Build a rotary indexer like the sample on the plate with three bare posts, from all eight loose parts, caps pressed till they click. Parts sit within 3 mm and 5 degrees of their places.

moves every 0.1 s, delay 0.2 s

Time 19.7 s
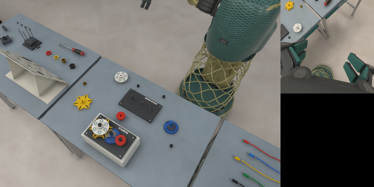C557 R503716567461590479502523597112e544733676

hold
R500499499
R499499498
R497499495500499500500
R494498493500498500500
R491497490501498500500
R489497487501498501500
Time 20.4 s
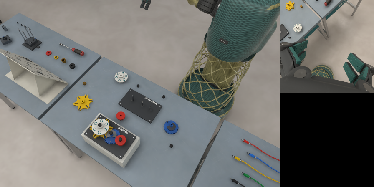C557 R502716566462590479501523597112e542732676

R487497483501497501500
R485496481501496500500
R482496478501495500500e482483489
R481498474501495501500
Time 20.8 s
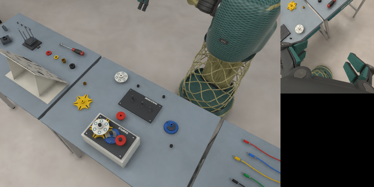C557 R497715560462590479497522598112e535727671

R480498471501495501500
R478499468501494501500
R477501465501494501500
R478502463501494502500
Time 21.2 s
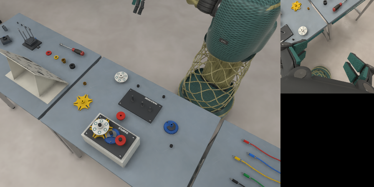C557 R488714548464591478489520597112e525719664

R478503460501494502500
R478505458501493502500
R478508456502493501500
R479510454502493501500
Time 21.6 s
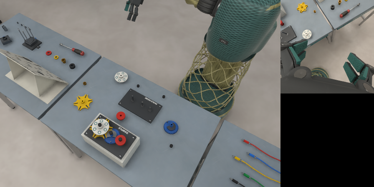C557 R478716532465591476480517596112e513712653

R480512452502493502500
R482514452502493502500
R484516452502493502500e478490464
R485518452502492502500e479495462
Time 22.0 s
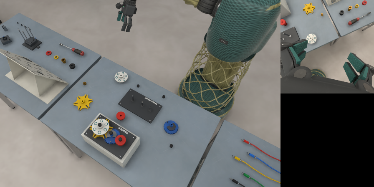C557 R469720514466591476471514595112e505706641

R487520452502493502500
R489520453501493502500
R491521455501493503500
R493522458502493503500
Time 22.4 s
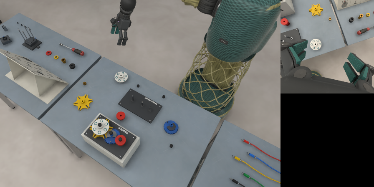C557 R462728494467592477460509591112e495703624

R494521460502494502500
R496521462501494502500
R498520465501495502500e491504470
R499519469501495502500
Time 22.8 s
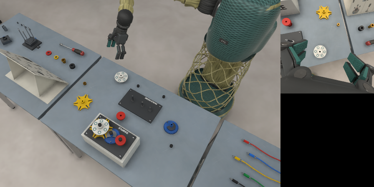C557 R458739473468592477450504587112e488701604

R499518472501495501500
R500515476501496501500
R501512480500497501500
R501510484500497501500
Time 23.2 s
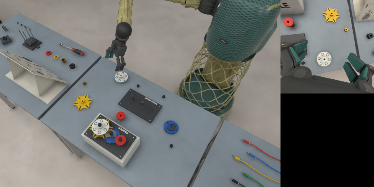C557 R457748460468592477444502583112e485702593

R501508489500498501500
R501505492500499501500
R501502496
hold
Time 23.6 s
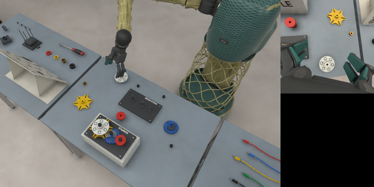C557 R457752454468592476441500581112e484703588

hold
hold
hold
hold
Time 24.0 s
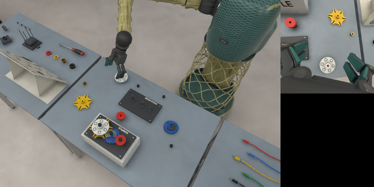C557 R457753453467591476441500581112e484703588

hold
R501498499
hold
R501499500
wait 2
R492503500
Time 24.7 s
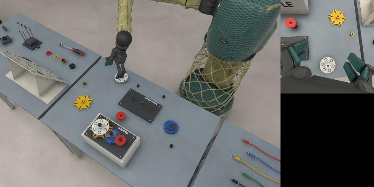C557 R457752453467591476441500581112e484703588

R483507501500500500460
R472511503500500501460
R464514504499500502460
R459517504498500502461
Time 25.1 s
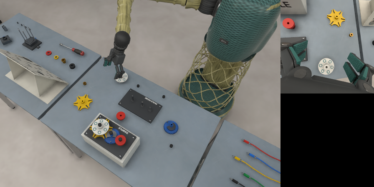C557 R452754454467591476441500581100e484703588

R456518505e499511498
R455518505499501502500
R455519504
R455519504498501502500
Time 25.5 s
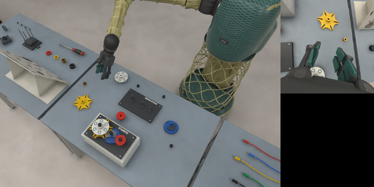C557 R433762456466590475441500581050e483707587

R456519504498501503500
R460520503
R465518502499500502500
R475515501
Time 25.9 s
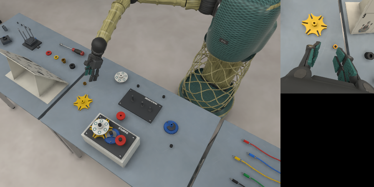C557 R414771458463589474442500582050e483710583

R485511501
R494505499
hold
R501499500
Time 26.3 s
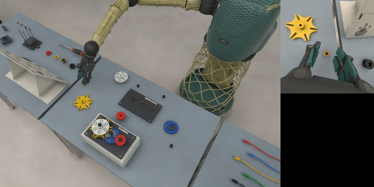C557 R404777459462589473442500582050e482712580

hold
R500501500
R499507499
R498513500
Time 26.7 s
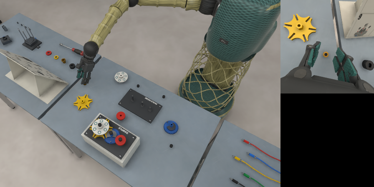C557 R404777459462588473442500582050e482712580

R497515500499501501500e500509499
R497514499
R498512499500500500500
R499508498
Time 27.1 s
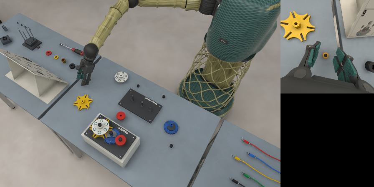C557 R402783459461588473443500582050e482715579

R500504499
hold
hold
R501500499500500500460
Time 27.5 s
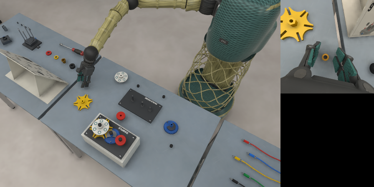C557 R402786459461588473443500582050e482716579

R501500499500500500460
R501499500500500500460
R501499500500500500470
hold
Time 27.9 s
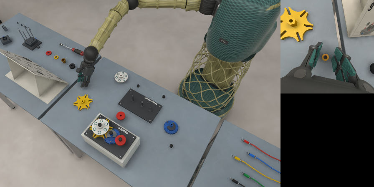C557 R402786459461588473443500582021e482716578

hold
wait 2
R502491499
R505484498
R517479494500499500500
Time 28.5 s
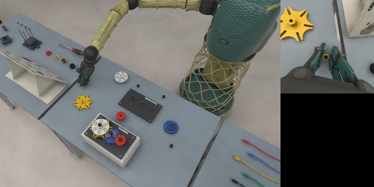C557 R402785459461588473443500582020e482715579

R529480489500498500500
R538481484500497500500
R544484481501496500500e500496501
R547485480501496500500
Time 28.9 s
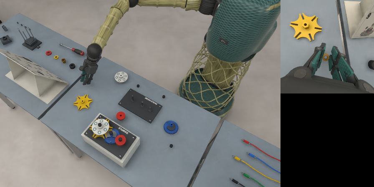C557 R413777454462588471440500580020e482712581

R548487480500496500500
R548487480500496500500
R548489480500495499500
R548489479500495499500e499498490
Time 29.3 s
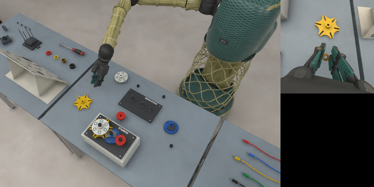C557 R433771445463588469436500577020e482709580

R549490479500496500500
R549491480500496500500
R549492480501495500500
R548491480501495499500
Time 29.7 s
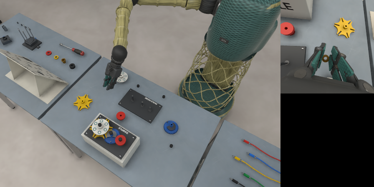C557 R454767436465588467431500572020e482708575

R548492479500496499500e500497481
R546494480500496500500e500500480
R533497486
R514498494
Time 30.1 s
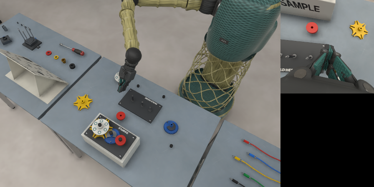C557 R475764427467588465426500568000e482706567

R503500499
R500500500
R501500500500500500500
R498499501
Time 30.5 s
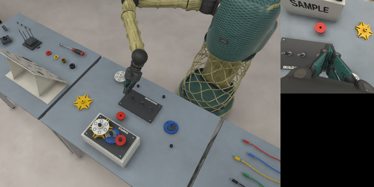C557 R478763426468588465426500567000e482706565

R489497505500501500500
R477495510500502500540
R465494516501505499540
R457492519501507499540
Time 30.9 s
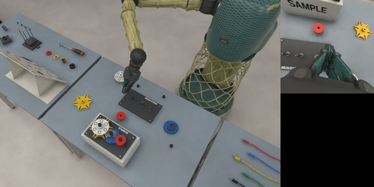C557 R473762428467588465427500568000e482705568

R454491520501508499540e500501514
R452492521501508498521
R451493522501508498500
R453493521501508499500
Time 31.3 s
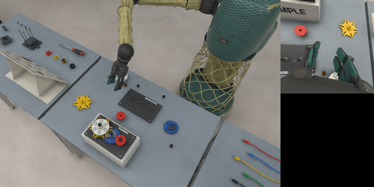C557 R453759437466589471435500576062e482705574

R455494520501508500500
R461497517501507500500
R473501512
R485503507500502500500e500505502
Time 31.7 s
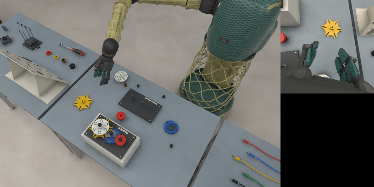C557 R434757446465590476444500583062e482704577

R494502503
R499500500
hold
hold
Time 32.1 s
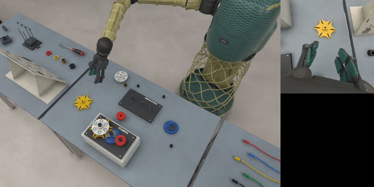C557 R429758448464590477446500584062e482705578

R508502501500497500500
R515505503500494500488
R517506504500490501500
R517505503500486501500
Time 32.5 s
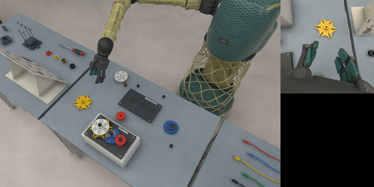C557 R432759448465590475442500581061e483705580

R518506503500483500500
R518506503499482499500
R517505503499482499500
R518505503499482500500
